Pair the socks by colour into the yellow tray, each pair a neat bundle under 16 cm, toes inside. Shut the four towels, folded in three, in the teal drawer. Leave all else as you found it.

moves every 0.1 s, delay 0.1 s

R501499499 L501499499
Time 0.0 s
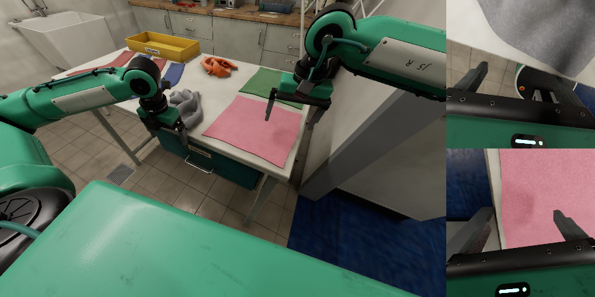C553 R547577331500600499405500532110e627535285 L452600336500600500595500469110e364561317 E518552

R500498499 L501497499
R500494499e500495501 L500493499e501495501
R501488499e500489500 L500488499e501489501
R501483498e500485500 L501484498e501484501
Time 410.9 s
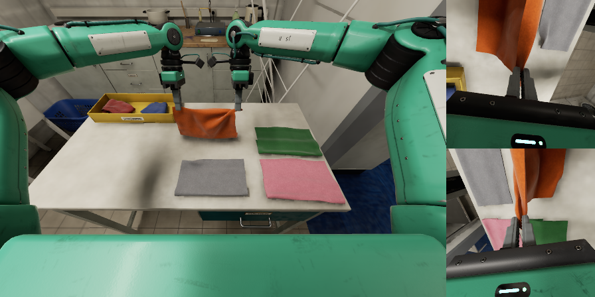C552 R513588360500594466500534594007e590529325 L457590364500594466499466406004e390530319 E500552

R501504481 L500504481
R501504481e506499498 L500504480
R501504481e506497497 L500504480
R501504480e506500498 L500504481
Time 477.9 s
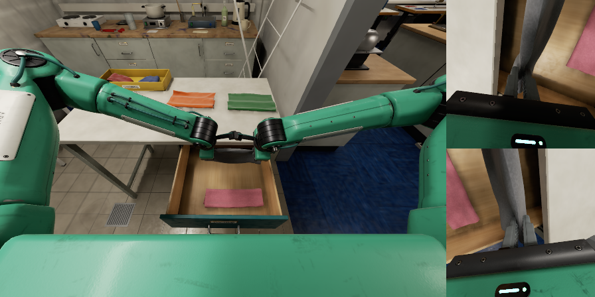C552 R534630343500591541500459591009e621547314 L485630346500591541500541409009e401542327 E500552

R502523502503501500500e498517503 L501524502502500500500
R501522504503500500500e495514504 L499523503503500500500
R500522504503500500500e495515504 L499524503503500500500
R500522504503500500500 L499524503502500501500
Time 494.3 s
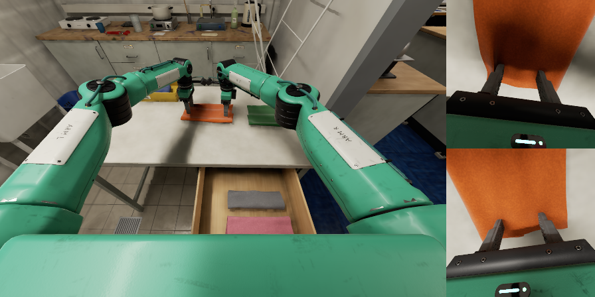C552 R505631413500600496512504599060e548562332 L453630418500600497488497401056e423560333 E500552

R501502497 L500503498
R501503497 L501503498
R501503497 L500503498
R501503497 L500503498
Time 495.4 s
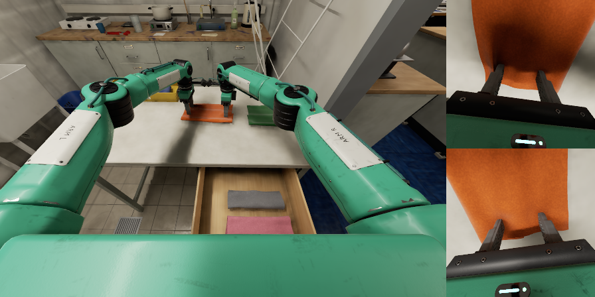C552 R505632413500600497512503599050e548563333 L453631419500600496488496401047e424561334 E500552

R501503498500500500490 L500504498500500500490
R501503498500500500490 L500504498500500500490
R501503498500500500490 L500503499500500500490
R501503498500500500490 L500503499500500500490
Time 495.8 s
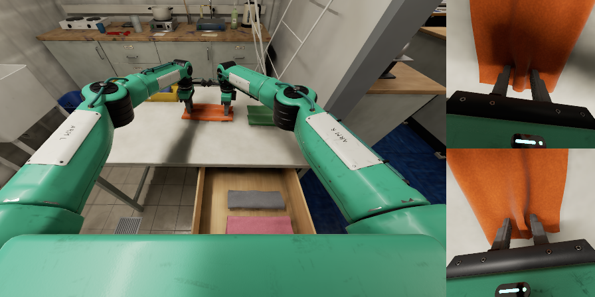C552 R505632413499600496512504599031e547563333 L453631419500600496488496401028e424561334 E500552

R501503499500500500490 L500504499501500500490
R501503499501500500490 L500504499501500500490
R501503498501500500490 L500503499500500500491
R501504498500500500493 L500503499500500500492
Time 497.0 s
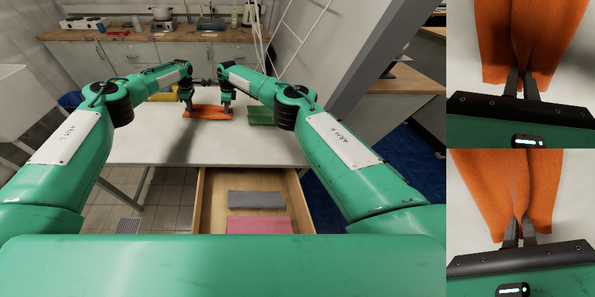C552 R505631413499600496511504599009e547563333 L453631419500600496488496401011e424561334 E500552

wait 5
R502500498 L499500499
R502496497 L499496498
R502491497 L500491497
R502486497 L500486497
R502482495 L500483495
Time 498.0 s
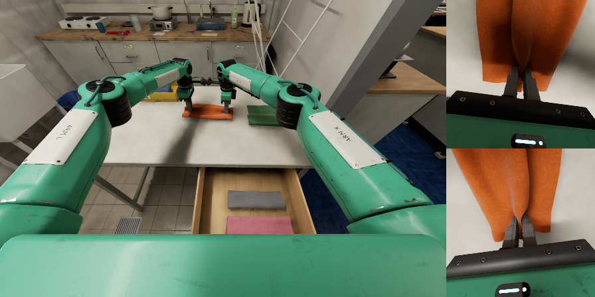C552 R505629413499600496511504599008e550561333 L453629418500600496488496401010e422559333 E500552

R502481493 L500482493
R502481492 L501482492500499501500
R503481491500499500500 L502482490
R503481489 L502480488499499500500
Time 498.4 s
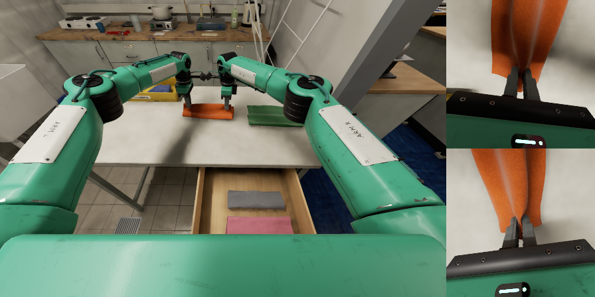C552 R505621411499600497511503599008e557555333 L453621416499600497489497401010e417554332 E500552

R503480488499499499500 L503480487499498500500
R503480487 L503480486e494487498
R504481487499499500500 L504481485499499500500
R506483484 L505483483499499500500
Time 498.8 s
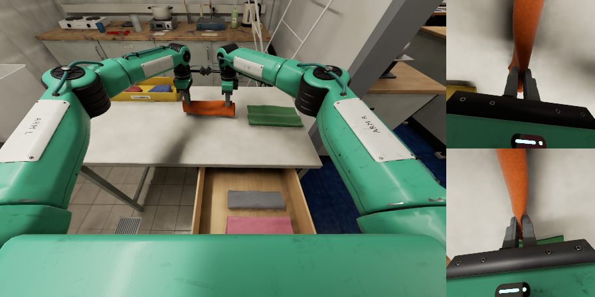C552 R506612406500600496510504599008e564550333 L454613410499600496491496401010e411547330 E500552

R507486482499499500500 L507486481499498500500
R510489479498498500500 L510489478498498500500
R512493476497498500500 L512492474497499500500
R514496473497499500500 L514496471497499500500
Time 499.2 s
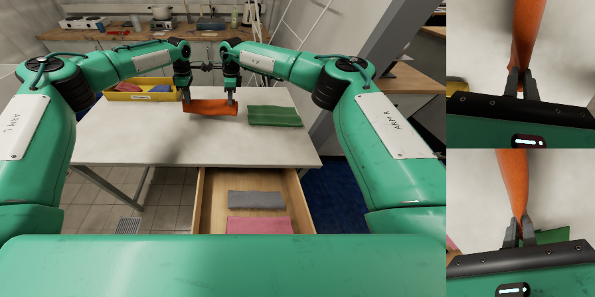C552 R510607398500600494507506600008e575546332 L458608402500600494493494400010e406544328 E500552

R516499471497499500500 L514498469497498500500e493496497
R516499470497498500500 L515498468e495494498
R516499470497498500500 L515498469497499500500
R516500470497499500500 L515499469497498500500
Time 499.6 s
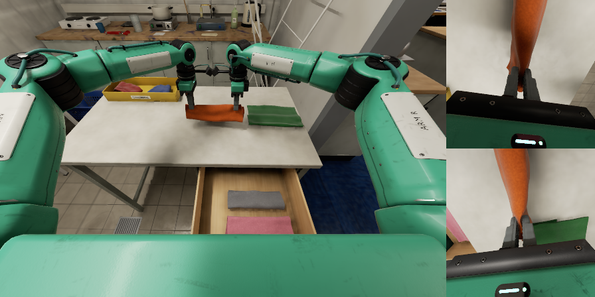C552 R516606385501600490505510599008e588544329 L464607389500600491495491401010e401542326 E500552

R515500472497499501500 L515499470497498501500
R512499477497499501500 L512499475
R509499483498499500500 L509499482498499500500
R505499490 L504499490
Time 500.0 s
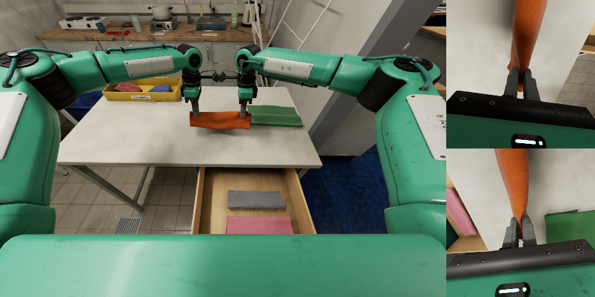C552 R522607375500599487504513599008e597544326 L470607377499599487497487401010e399541326 E500552

hold
hold
hold
hold
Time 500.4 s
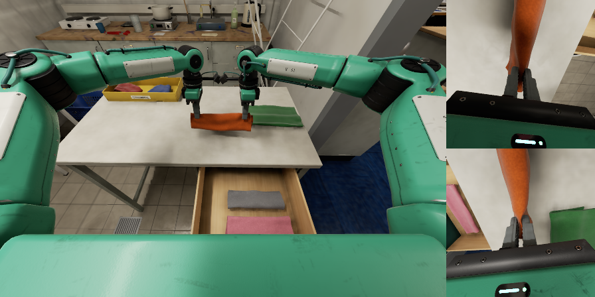C552 R523607373500599487503513599008e598544326 L471607376500599486498486401010e400542326 E500552

hold
R500499499
R499499500 L500500500
hold
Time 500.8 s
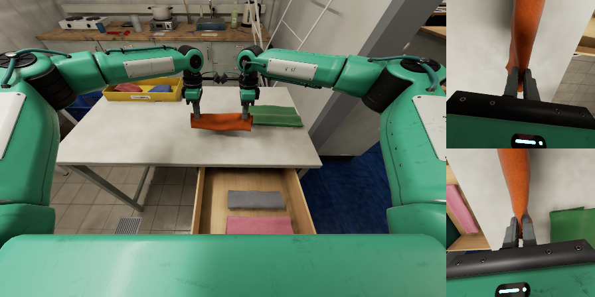C552 R523606373500599486503513599008e598544326 L471607376499599486498486401010e400542326 E500552

L500499499
hold
hold
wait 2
B493495500
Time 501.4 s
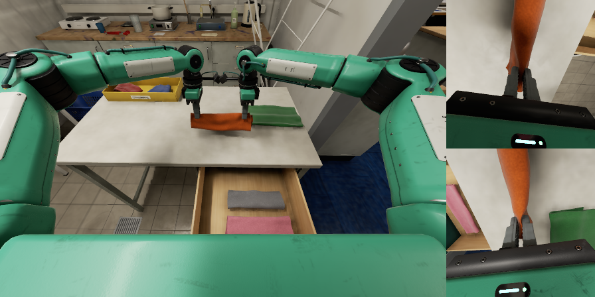C552 R522607373500599486503514599008e598544326 L471607376499599486498486401010e400542326 E500552

B482486500
B471477499
B462470499
B457467499
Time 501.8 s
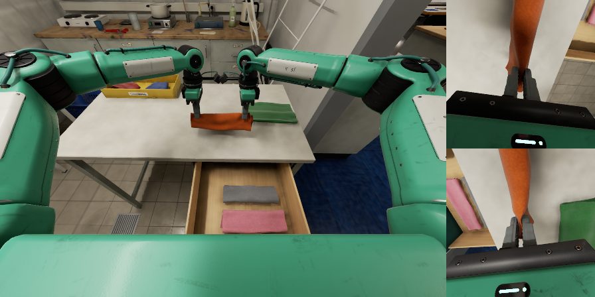C552 R523606373500599486503514599008e599544325 L471607375500599486498486401010e400541325 E500552

B458467499
B463470498
B470477499
B480485499
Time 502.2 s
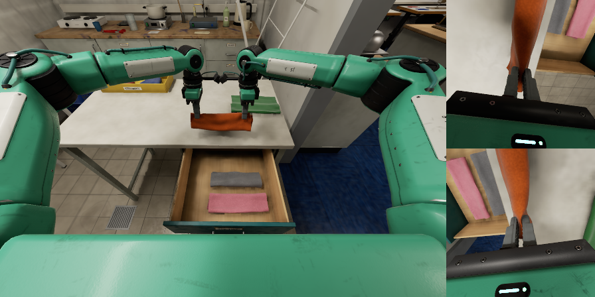C552 R522606374500599487503513599008e596545327 L471607377499599486498486401010e399542327 E500552

hold
hold
hold
hold
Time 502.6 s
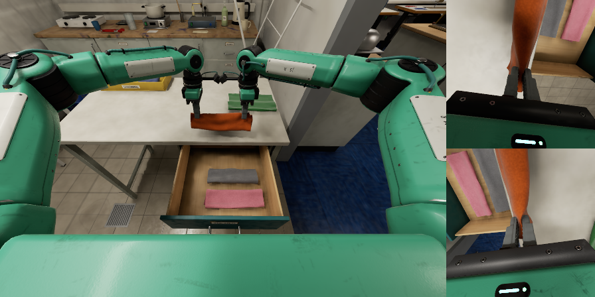C552 R522607374500599486503514599008e598545326 L471607376500599486498486401010e400542326 E500552

R502497496
hold
hold
hold
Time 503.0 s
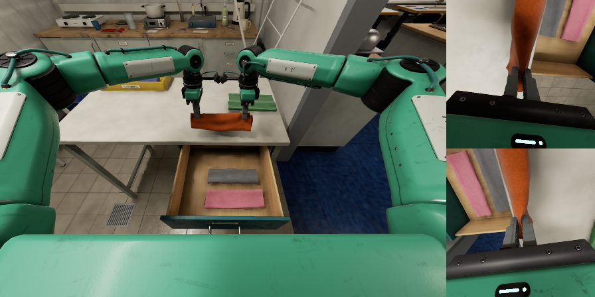C552 R522606374500599487503513599008e598544326 L471607376499599486498486401010e399542326 E500552

hold
hold
hold
R501499497 L500499498
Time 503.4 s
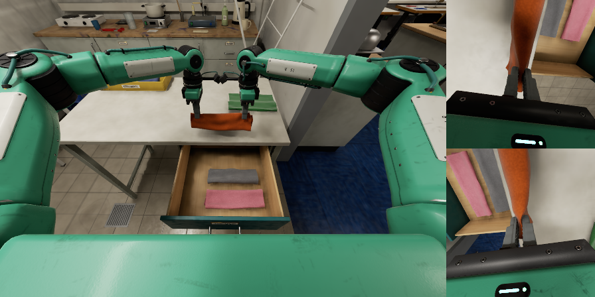C552 R522607373500599486503513599008e598544326 L471607376499599486498486401010e400542326 E500552

R502500492 L502499492
R504500485499500500500 L504500484499500500500
R507500475498500500500 L506500475498500500500
R509500468498499500500 L508501468497499500500
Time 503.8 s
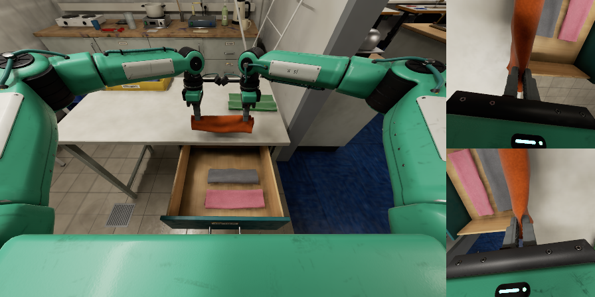C552 R524607367500599485503515599008e602545324 L473607370500599485498485401010e398542325 E500552

R510501466497499500500 L509501465e496499498
R510501466497499500500 L509501465498500500500e496499498
R509502466497499500500 L509500466497500500500e498500499
R509502466497500500500 L509501466497499500500e500500500
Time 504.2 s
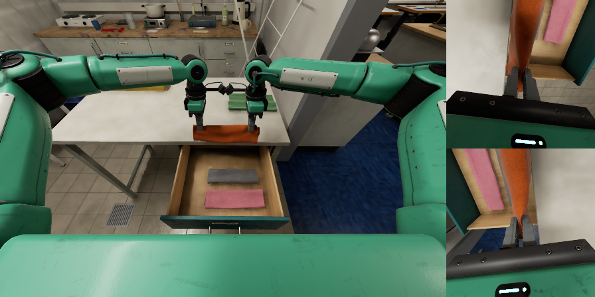C552 R528608352500598482502518598008e611545320 L477608355500598482499482402010e395541324 E500552

R510501466497500500500 L509501466497499500500e500500500
R510501466497499500500 L508501465497500500500
R509502467497499500500 L508502465497500500500
R508503468497499500500 L508503467497499500500
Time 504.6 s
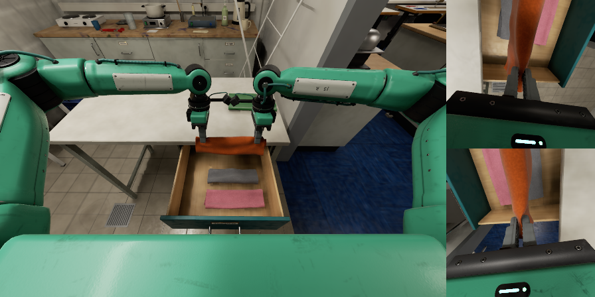C552 R532609338500598478501522598008e618546316 L481609340500598478499478402010e394541324 E500552

R507506468497499500500e512502492 L507505468497499500500
R506509469497500500500 L505508469497500500500
R505511470496500500500 L503512469496500500500e503506502
R503515471495500500500 L503515471496500500500
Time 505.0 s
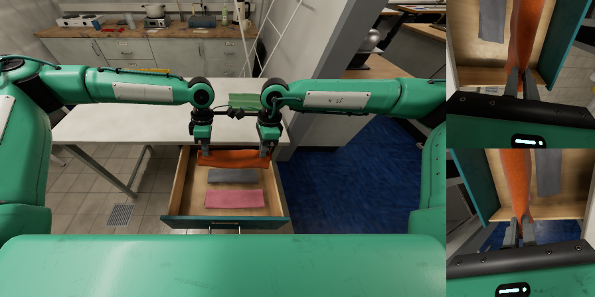C552 R535613324500597474500526597008e623548312 L483613326500596474500474404010e394543324 E500552

R503517472495500500500 L503517472496500500500
R503518473496500500500 L502518473496500500500
R502518473496500500500 L501518473496500500500
R502518473496500500500 L501518472496500500500
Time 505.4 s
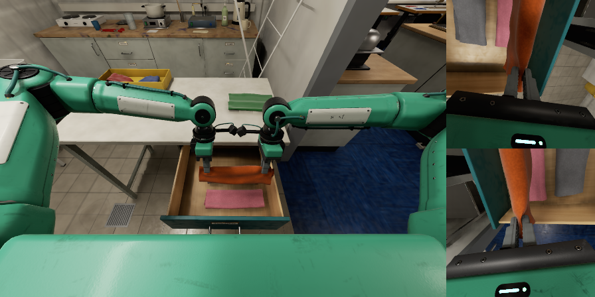C552 R536621312500595468500532595008e626553311 L484621314500595468500468405010e395549325 E500552

R502518474496500500500 L502518474496500500500e505510503
R502518476496500500500 L502518476497500500500e506510503
R502519479 L501519480498500500500
R501520484498500500500 L500520484498500500500
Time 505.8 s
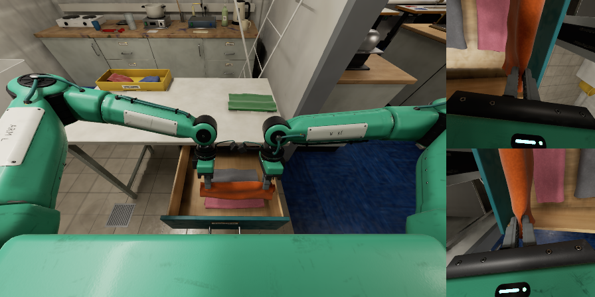C552 R537630302500593464500536593008e627559310 L485630304500593464500464407010e397554326 E500552

R500521489 L499521488
R500522492e497509502 L500521492
R499522494e496508503 L500522494
R500521495e497513501 L499521495
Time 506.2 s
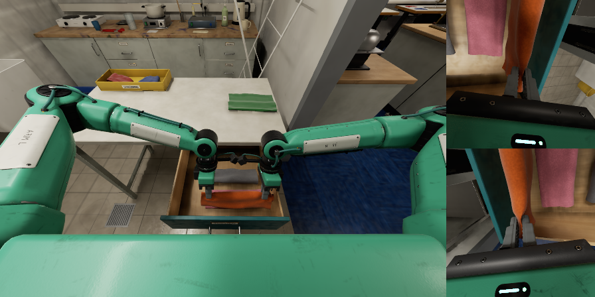C552 R537640298500593462500538593008e626563310 L486640300500593462500462407010e398560327 E500552

R500517496e499512500 L499517496
R500511496e497506501 L500512497
R500505497e497503501 L500506498
R500501499
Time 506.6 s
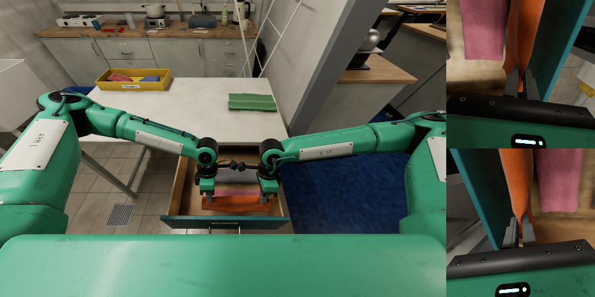C552 R537645297500593462500538593008e625567310 L486645299500593462500462407010e399564327 E500552

hold
hold
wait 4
R499502499 L499502499
R499505498 L499505499
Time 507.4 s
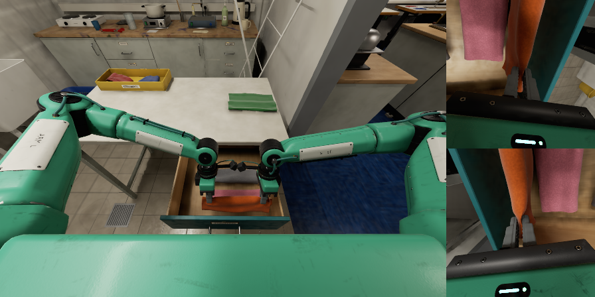C552 R537646297500593463500537593008e625567310 L485646299500593462500462407010e399564327 E500552

R499508498 L499508498
R500510498 L500510498
R500511498 L500511498
R499511499 L499511498
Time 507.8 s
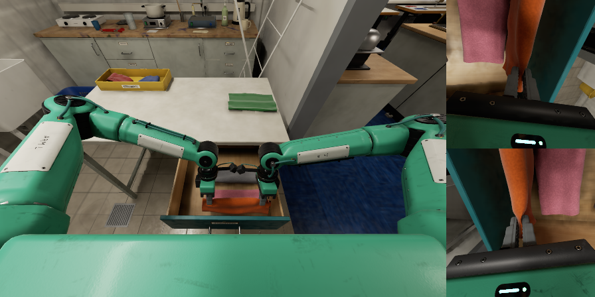C552 R537650297500593462500538593008e625570310 L485650299500593462500462407010e400567327 E500552

R499510500 L499511500
R499509501 L499510502e501504500
R499509504 L500509504e502501501
R500509507 L500508506
